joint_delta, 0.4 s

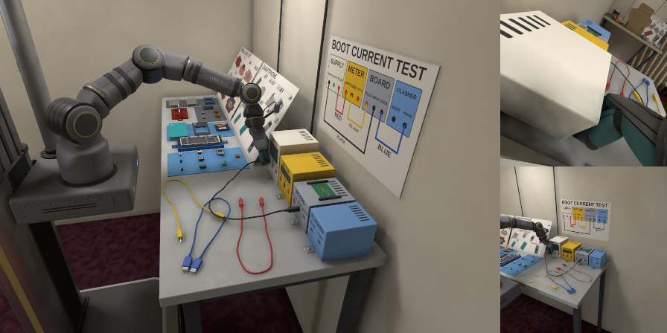R joints 137 -62 125 74 27 60 103, 591 32 50, 26 22 -94, -19 -94 -27, 6, tips 12 33 103, 17 50 105, 4 52 105. Torso joints 519. Base. Camera 307 -847 541, 22 84 -49, 97 -24 2

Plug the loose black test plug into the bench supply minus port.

R499501500501500502501503t500499500i501501500m500501500
